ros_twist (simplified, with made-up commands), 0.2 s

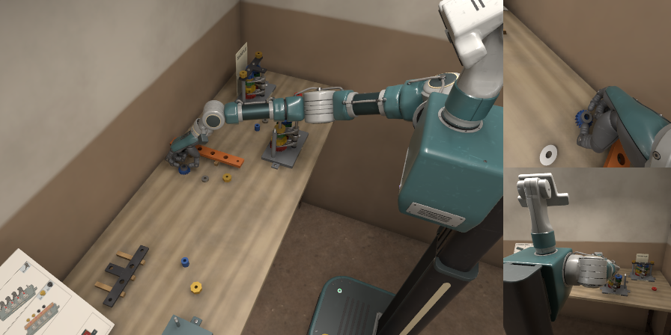R 741 -4 15, -6 20 -98, 94 35 1, 15, tips 17 26 107, 17 69 108, 6 44 74, -10 40 66, -21 39 59. Base. Camera 205 663 924, 27 -62 -74, -92 -40 0

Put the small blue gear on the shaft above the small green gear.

twist: {linear: {x: 0.000, y: 0.003, z: -0.014}, angular: {x: 0.00, y: 0.00, z: 0.00}}
gripper: {position: 0.015}
thumb: {thumb_x: 0.000, thumb_y: 0.000, thumb_z: 0.000}
index: {index_x: 0.000, index_y: 0.000, index_z: 0.000}
middle: {middle_x: 0.000, middle_y: 0.000, middle_z: 0.000}
ring: {ring_x: 0.000, ring_y: 0.000, ring_z: 0.000}
little: {little_x: 0.000, little_y: 0.000, little_z: 0.000}
cmd_vel: {linear: {x: 0.000, y: 0.000}, angular: {z: 0.00}}
